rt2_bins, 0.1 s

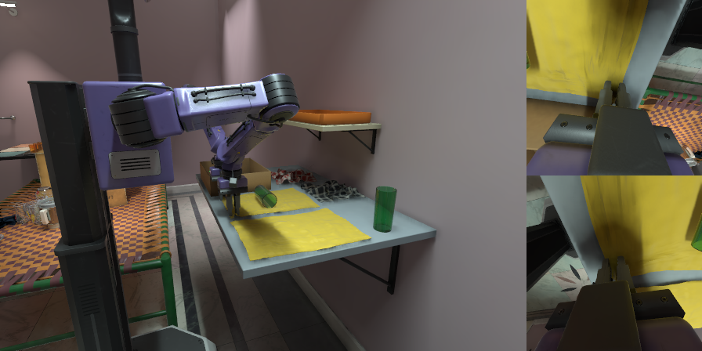R 326 10 814, 0 0 -100, 100 -5 0, 14. L 333 179 814, 0 0 -100, -100 5 0, 13. Base. Camera 82 -882 1191, 36 90 -26, 93 -37 -1

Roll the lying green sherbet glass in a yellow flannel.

0 129 128 128 128 128 128 229 129 128 128 129 128 128 230 128 128 128
